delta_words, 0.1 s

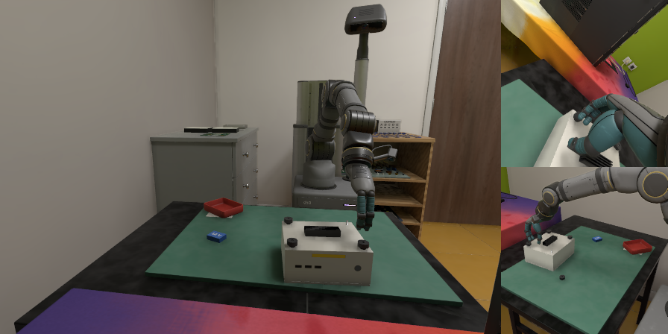R 229 224 518, 0 100 1, -28 1 -96, 32, tips 13 17 105, 20 61 105, 6 62 105. Base. Camera 1010, 0 21 98, 100 0 0

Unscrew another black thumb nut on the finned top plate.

R left 9 down 1 near 30 cw 11 open 1t500500500i500500500m500500500 B500500500
